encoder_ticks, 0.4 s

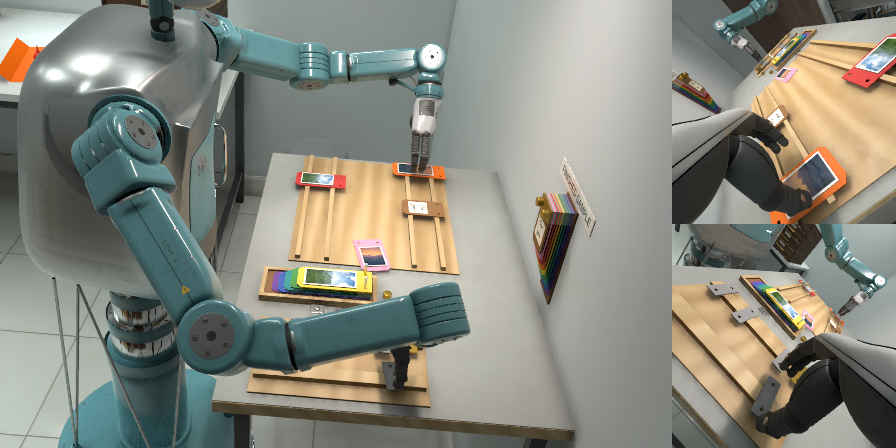R joints 53 42 -25 76 89 -103 -80, 496 -312 43, 0 1 -100, -15 99 1, 65, tips 15 7 125, 21 87 125, 4 87 125. L joints 66 39 -34 56 88 -98 -83, 555 335 50, 0 -1 -100, -1 100 -1, 65, tips 15 -6 124, 21 -87 126, 4 -87 125. Torso joints 271. Base. Camera 390 -1080 808, 0 83 -56, 100 5 7
2648,2531,1759,2914,3060,878,1136,65,15,7,125,21,87,125,4,87,125,2797,2497,1661,2683,3052,936,1105,65,15,-6,124,21,-87,126,4,-87,125,271,0,0,2048

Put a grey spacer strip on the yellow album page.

2648,2531,1759,2914,3060,878,1136,65,15,7,125,21,87,125,4,87,125,2813,2488,1654,2622,3038,937,1057,66,15,-6,124,21,-87,126,4,-86,125,271,0,0,2048
